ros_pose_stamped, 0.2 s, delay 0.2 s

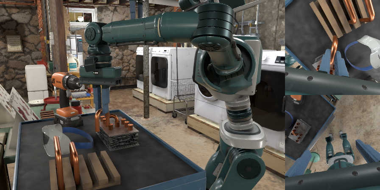R 416 -6 446, 0 0 -100, 0 -100 0, 110. L 404 443 157, 0 1 -100, 99 -13 0, 11. Base. Camera 130 1074 344, 23 -95 -21, -97 -24 -1
right_pose: {position: {x: 0.4160, y: -0.0055, z: 0.4456}, orientation: {x: -1.000, y: 0.000, z: 0.000, w: 0.001}}
right_gripper: {position: 0.1100}
left_pose: {position: {x: 0.4043, y: 0.4433, z: 0.1567}, orientation: {x: -0.751, y: -0.660, z: -0.004, w: 0.005}}
left_gripper: {position: 0.0113}
base: {forward: 0.0000, left: 0.0000, turn_left: 0.000}

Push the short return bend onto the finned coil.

left_pose: {position: {x: 0.4032, y: 0.3948, z: 0.1575}, orientation: {x: -0.838, y: -0.546, z: -0.001, w: 0.004}}
left_gripper: {position: 0.0000}
base: {forward: -0.0002, left: -0.0001, turn_left: 0.000}
